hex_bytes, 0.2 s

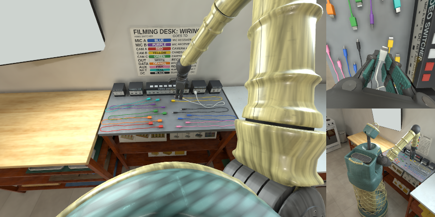R 113 609 653, -1 100 1, 27 0 96, 17. Base. Head -24 49. Camera 702, 0 75 66, 100 0 0

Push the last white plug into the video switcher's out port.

7598F77B37F3809C19FFF800800800800800
